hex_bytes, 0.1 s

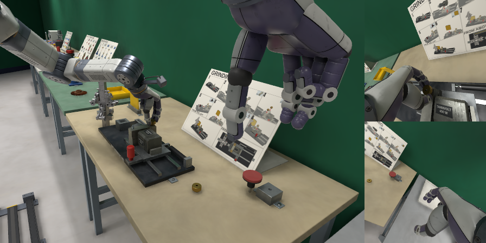R 96 100 251, 0 100 0, 87 0 49, 71, tips 15 4 124, 23 90 126, 6 90 125, -10 41 66, -22 39 59. L -98 346 839, 1 100 -1, -39 0 -92, 22, tips 14 -28 124, 23 -65 125, 7 -65 124, -10 -40 65, -21 -39 59. Base. Camera 466, 1 38 92, 100 -4 0

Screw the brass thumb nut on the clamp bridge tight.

80080080080080080042A800800800800800800800800800800800800800800800800800800804800961EF48137637C17F284E7E87FA8487E48008007EC7FE7FD7E4800800800
